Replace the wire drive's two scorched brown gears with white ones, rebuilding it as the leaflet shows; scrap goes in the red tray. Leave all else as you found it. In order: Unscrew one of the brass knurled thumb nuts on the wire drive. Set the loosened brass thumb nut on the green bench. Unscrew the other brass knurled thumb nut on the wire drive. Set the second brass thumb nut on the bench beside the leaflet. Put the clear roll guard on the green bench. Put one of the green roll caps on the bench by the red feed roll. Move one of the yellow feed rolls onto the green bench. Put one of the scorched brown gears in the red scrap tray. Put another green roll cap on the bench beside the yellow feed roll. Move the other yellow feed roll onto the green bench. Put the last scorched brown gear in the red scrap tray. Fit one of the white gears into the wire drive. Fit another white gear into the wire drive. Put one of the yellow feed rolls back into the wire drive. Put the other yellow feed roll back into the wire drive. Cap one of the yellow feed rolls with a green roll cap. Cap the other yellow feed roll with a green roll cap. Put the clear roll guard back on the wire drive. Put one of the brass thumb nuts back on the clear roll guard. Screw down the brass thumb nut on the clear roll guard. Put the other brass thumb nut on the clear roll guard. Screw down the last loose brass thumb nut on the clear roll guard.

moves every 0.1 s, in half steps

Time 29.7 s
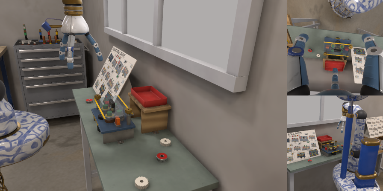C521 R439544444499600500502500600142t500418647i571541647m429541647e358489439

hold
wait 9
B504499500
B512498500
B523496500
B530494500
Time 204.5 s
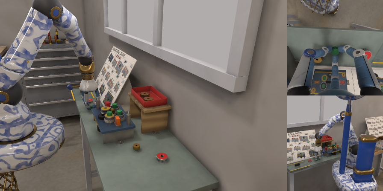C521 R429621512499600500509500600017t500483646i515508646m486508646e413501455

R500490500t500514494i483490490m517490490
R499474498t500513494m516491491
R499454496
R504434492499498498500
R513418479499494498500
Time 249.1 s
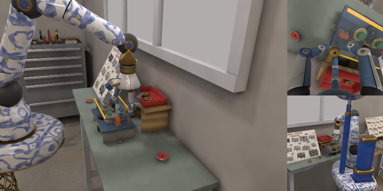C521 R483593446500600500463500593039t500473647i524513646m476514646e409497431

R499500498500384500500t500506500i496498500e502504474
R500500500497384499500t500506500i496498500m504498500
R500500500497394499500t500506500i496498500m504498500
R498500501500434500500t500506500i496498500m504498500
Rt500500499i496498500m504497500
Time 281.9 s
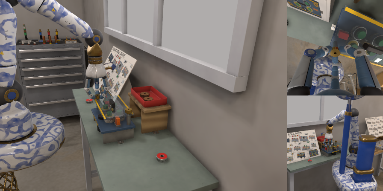C521 R447593480500600500509500400021t500482647i516510646m483510646e384490446

R500500500500600500500t500499500i501500500m500501500
R499500498500516500500t500499500i501500500m499501500
R499500498499430498500t500499500i501501500m498501500
R500500500499392498500t500498500i502501500m498501500
R500500500500384500500t500494499i505503500m495503500
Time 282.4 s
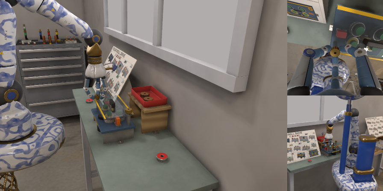C521 R446593480500600500517500401027t500479647i519511646m482511646e384490445

R500500500500384500500t500492499i506504500m495503500
R500500500499382498500t500494500i504502500
R500500500499384498500i502501500m497501500
R500500500500384500500
R500500500500384500500
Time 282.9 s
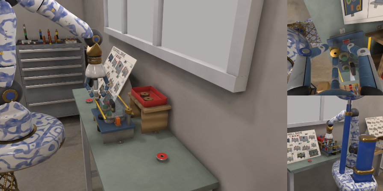C521 R446593480500600500596500473039t500472647i524514646m476514646e384490445

R500498500499386498500
R500498500499384498500
R502500499499384498500
R500500500497384499500
R500500500497384499500
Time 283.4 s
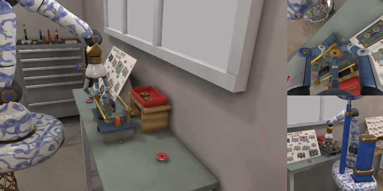C521 R447593480500600500567500575040t500472647i524514646m476514646e384490445

R500500500500384500500
R500500500500382500500
R500500500499384498500
R500500500499384498500
R499498498499384498500
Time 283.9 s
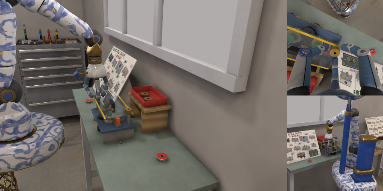C521 R447593480500600500462500592040t500472647i524514646m476514646e385490445

R500498500499384498500t500503500i498499500m502499500
R500500500499386498500t500506500i496498500m504498500
R500500500499384498500
R500500500499384498500t500506500i496498500m504498500
R500500500499392498500t500505500i496498500m504497500
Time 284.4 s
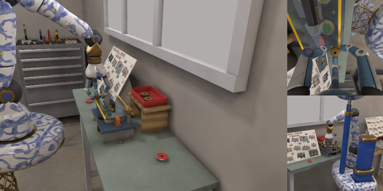C521 R447593480500600500400500506030t500478647i520512646m479512646e385490444

R500500500500434500500t500505500i496498500m504497500
Rt500501500i496497500m504497500
R499500498500498500500i501500500m504498500
Rt500504499i498498499m502499499
R500500500500508500500t500509496i492495496m507496496
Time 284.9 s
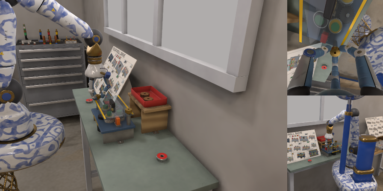C521 R446593480500600501403500477024t500480647i518511647m483510647e385490444

R502500499500550500500t500511496i490494495m509495495
R501498497500594500500
R499498498500612500500i490494495m509494495
R499498498501616502500t500510495i489493494m511493494
R499498498501618502500t500511495i487492494m513492494
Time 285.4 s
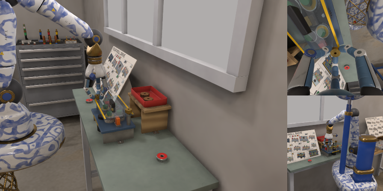C521 R447593480500600500416500555022t500482647i517510646m483510646e385490444

R500498500501618502500i487492493m513492493
R498498501500616500500t500511495
R500498500500616500500
R500498500503616501500
R500498500503616501500
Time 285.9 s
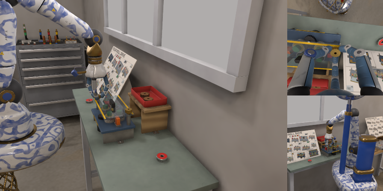C521 R447593480500600499503501600021t500482647i517510646m484510646e385490444

R500498500501616502500
R500498500501616502500
R500498500502616499500
R500498500502616499500
R500498500501616502500
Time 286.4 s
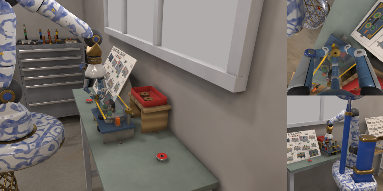C521 R446593480500600500595500531021t500482647i517510646m484509646e385490444

R500498500501616502500
R502498499502618499500
R502498499502616499500
R500498500500616500500
R502498499500616500500
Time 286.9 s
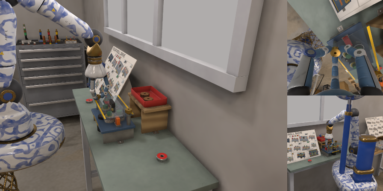C521 R446593480500600499569500428021t500482647i517510646m484509646e385490445

R502498499502616499500e494500506
R502498499502618499500
R500498500501616502500
R500498500501616502500
R502498499500616500500i487494494
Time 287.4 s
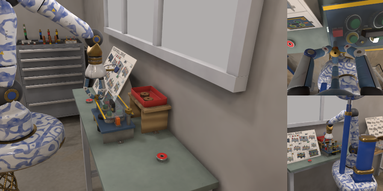C521 R447593480500600500466500406021t500482647i517509646m484511646e384490446

R499498498500610500500i486495494m511490494
R499498498500574500500i485497494m510488494
R499498498500534500500
R499502498500516500500i484499494m509486494
R499504498499512503500e493502519
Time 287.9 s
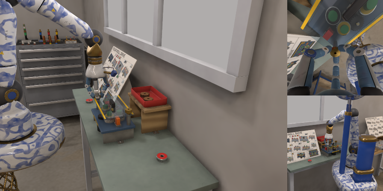C521 R447593480500600500419500441021t500482647i517507646m486512646e384490446

R500498500500496500500i484500494m508485493e500500500
hold
Ri483500493
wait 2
Rt500506498i493499497m505493497
R500500500t500501500i500499500m501500500
